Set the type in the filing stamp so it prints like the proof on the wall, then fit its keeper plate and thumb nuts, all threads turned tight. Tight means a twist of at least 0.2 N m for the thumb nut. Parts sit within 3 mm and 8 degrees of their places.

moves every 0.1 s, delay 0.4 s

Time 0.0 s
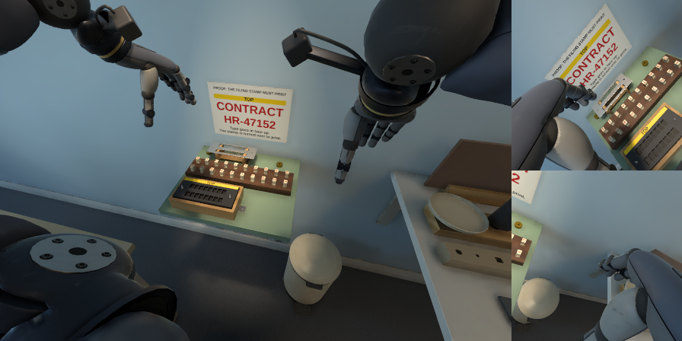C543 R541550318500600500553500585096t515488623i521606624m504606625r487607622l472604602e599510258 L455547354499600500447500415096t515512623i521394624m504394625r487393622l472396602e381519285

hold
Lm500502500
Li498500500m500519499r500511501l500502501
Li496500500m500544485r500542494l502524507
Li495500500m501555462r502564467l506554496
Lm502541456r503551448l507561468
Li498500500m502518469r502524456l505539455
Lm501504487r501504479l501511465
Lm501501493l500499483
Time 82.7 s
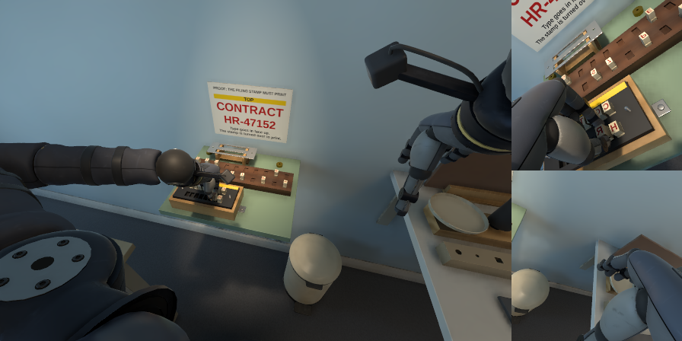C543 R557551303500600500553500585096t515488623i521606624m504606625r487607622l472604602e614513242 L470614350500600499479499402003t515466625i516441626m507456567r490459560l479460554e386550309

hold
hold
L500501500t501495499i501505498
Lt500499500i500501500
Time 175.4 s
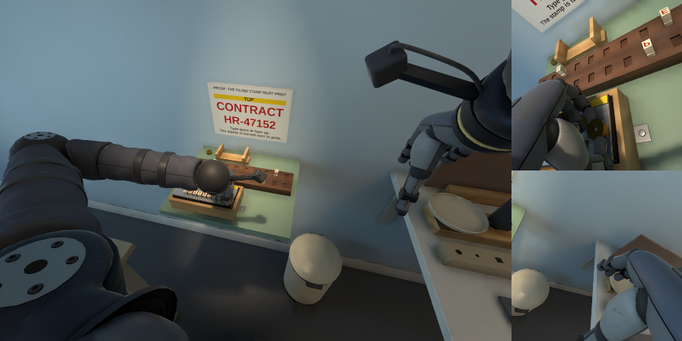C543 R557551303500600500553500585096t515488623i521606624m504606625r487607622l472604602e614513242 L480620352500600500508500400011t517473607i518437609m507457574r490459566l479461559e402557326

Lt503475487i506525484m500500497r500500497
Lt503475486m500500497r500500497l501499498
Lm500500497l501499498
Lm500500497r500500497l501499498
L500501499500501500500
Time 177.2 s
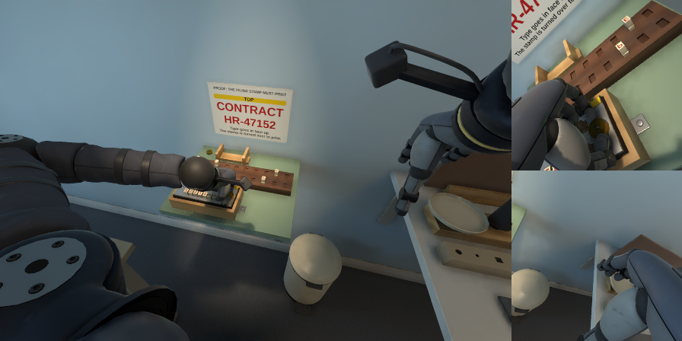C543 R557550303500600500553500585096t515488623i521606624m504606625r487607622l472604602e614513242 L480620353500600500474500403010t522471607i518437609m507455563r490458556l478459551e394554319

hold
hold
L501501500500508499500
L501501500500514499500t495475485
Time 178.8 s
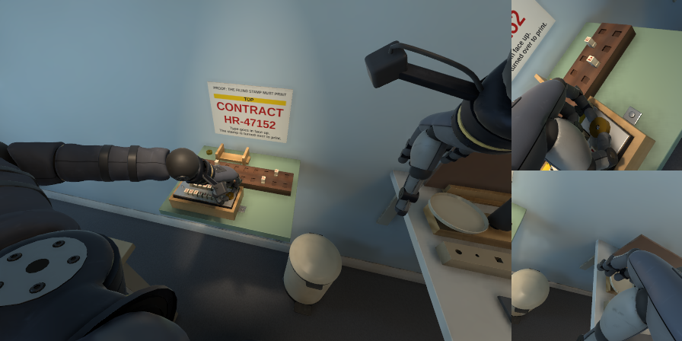C543 R557550303500600500553500585096t515488623i521606624m504606625r487607622l472604602e614513242 L480620353500600500436500423010t524471607i517437609m507455563r490458556l478459551e389551313

L497485509503501507500t495507500i499492499m500501506r501503503l501503503
L492492520504503507500t494504499r500502506l501502505
L488497532504505507500i500498499m500500506r500501504l500501503
L484499541504507507500t497500499m500500506r500500503l500500502
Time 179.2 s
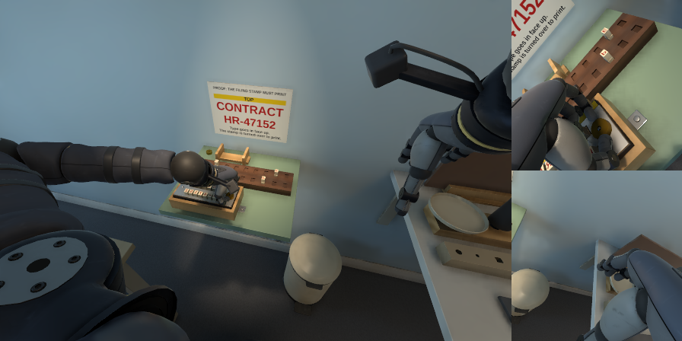C543 R557551303500600500553500585096t515488623i521606624m504606625r487607622l472604602e614513242 L480618353499600501452500412015t524474607i517434609m507455563r490458556l478459551e391552315

L482500545504508506500r500500502l500500502
L481500545504508506500r500500502
L481500545505509506500r500500502
L481500545506510505500r500500502l501500502e504498505
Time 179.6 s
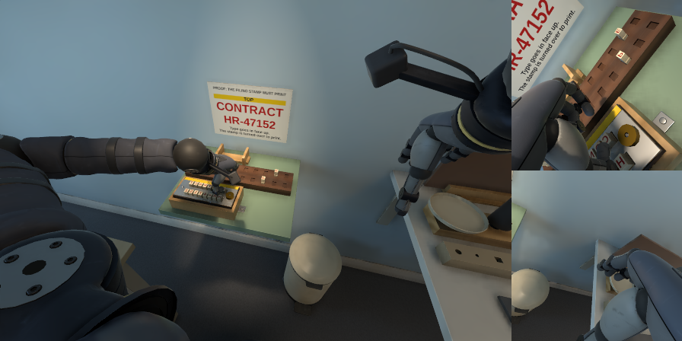C543 R557550303500600500553500585096t515488623i521606624m504606625r487607622l472604602e614513242 L476613362488599507449500414024t518480607i516426608m507456569r490460561l479461555e392552316

L481500545506510505500r500500502e505497507
L481499545506509505500m500501501r500500502
L481500545505509505500l500500501
L481500546504509504500
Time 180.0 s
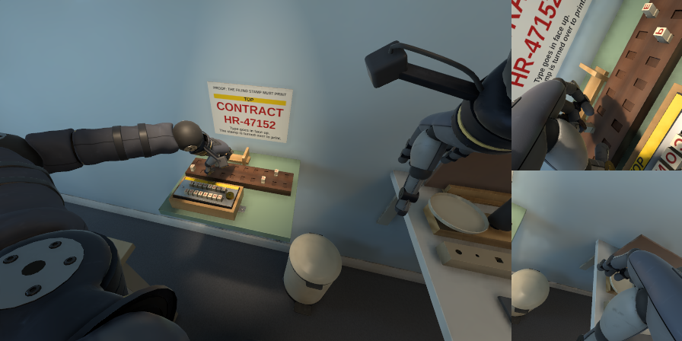C543 R557550303500600500553500585096t515488623i521606624m504606625r487607622l472604602e614513242 L468613382480597515438499422024t517480606i517426607m507456574r490460564l478461557e393553317

L481500545503508502500
L482500542501507500500
L486502532501505500500
L490507522501503500500
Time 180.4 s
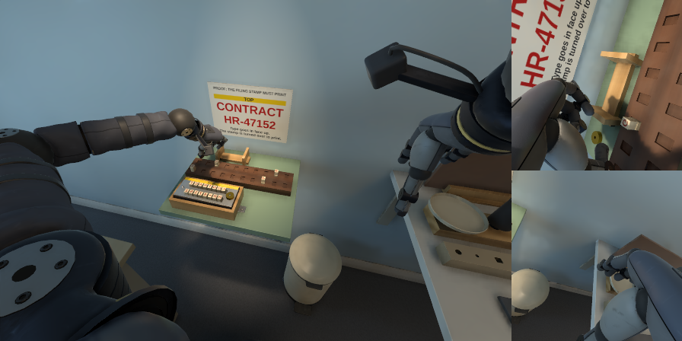C543 R557551303500600500553500585096t515488623i521606624m504606625r487607622l472604602e614513242 L460614403476594525427500432024t517480606i517426607m507457574r490460566l479461559e396552321

L495517511
L498526503
L500529499
L500526499
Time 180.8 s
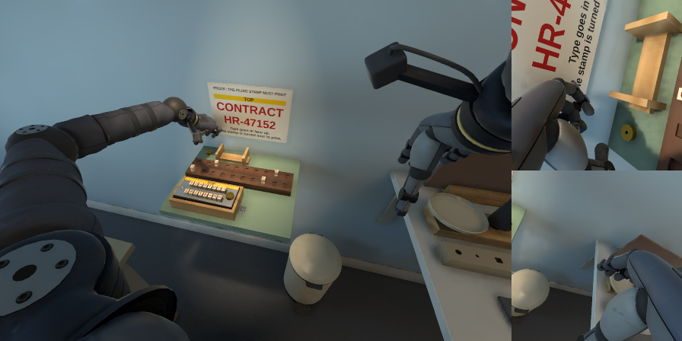C543 R557551303500600500553500585096t515488623i521606624m504606625r487607622l472604602e614513242 L452614421477593530420500439024t517480606i517426607m507457575r490460566l479461559e403554327

L500516500
L500505500
hold
hold
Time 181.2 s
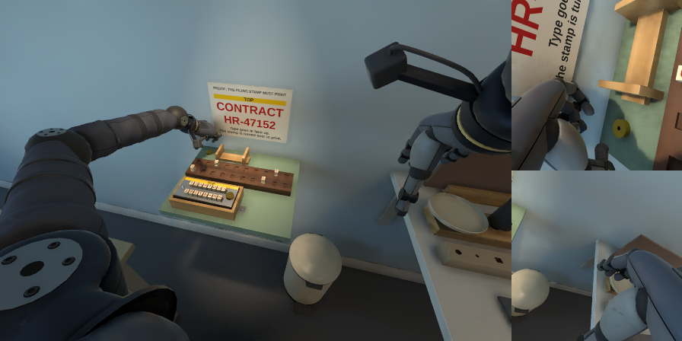C543 R557551303500600500553500585096t515488623i521606624m504606625r487607622l472604602e614513242 L451624424478593530420500440024t517480606i517426607m507457575r490460566l479461559e406558329

hold
hold
L501508499
L501515499e504501503
L501513499e504501503
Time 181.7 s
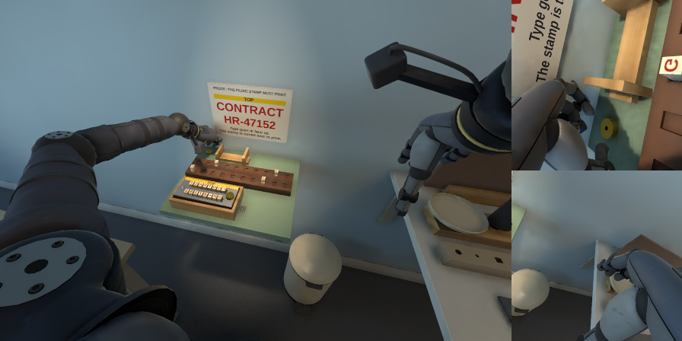C543 R557551303500600500553500585096t515488623i521606624m504606625r487607622l472604602e614513242 L451628424478593530420500440024t517480606i517426607m507457575r490460566l479461559e407559329

L500506500
hold
L500500500
hold
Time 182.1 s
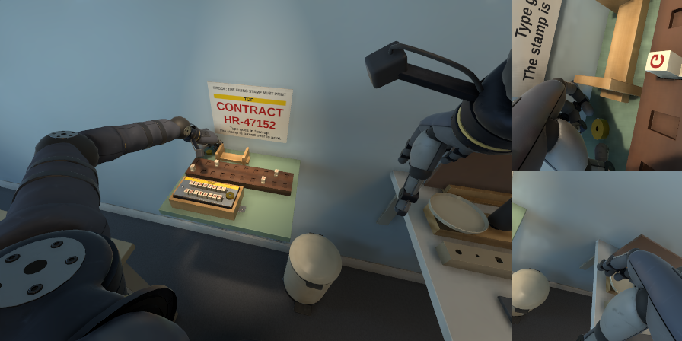C543 R557551303500600500553500585096t515488623i521606624m504606625r487607622l472604602e614513242 L451632424478593530420500440024t517480606i517426607m507457575r490460566l479461559e408560330

hold
Lt500496500i500505500
hold
hold
Lt500497500i500505500
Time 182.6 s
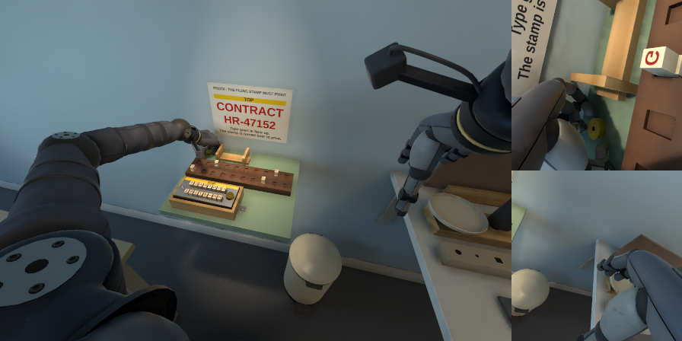C543 R557551303500600500553500585096t515488623i521606624m504606625r487607622l472604602e614513242 L451633424478593530420500440024t517480606i517426607m507457575r490460566l479461559e408560330

hold
Lt500498500i500504501
Lt500498500i500504501
Lt501497500i501505500
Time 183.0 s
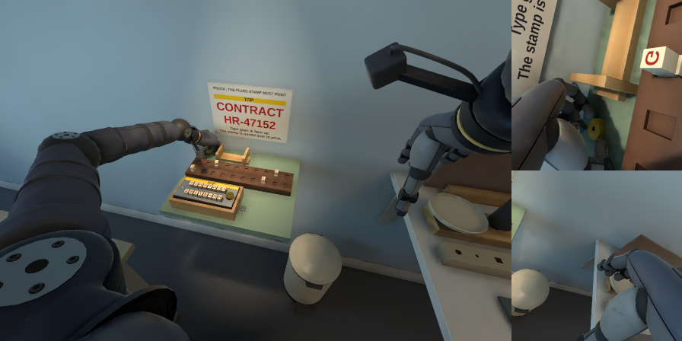C543 R557551303500600500553500585096t515488623i521606624m504606625r487607622l472604602e614513242 L451633424478593530420500440018t517477606i517431607m507457575r490460566l479461559e408560330

Lt501496500i501505500
Lt500500499i500501499
Lt500498498i500503498m500500499r500500499l500500499
Lt500495498i501505497m500500497r500500497l501500497
Lt500496499i501504499
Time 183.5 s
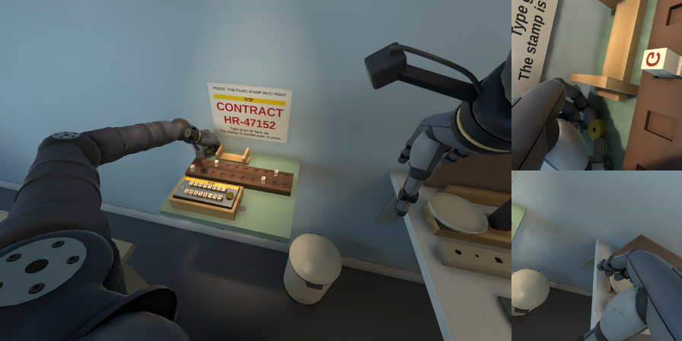C543 R557551303500600500553500585096t515488623i521606624m504606625r487607622l472604602e614513242 L451633424478593530420500440012t517473607i518436608m507457574r490460566l479461559e408560330

Lt499499500i500502500m500500497r500500497
Li500503499m500500497r500500497l500500498
Lm500500497
Lm500500497r500499498l500499498
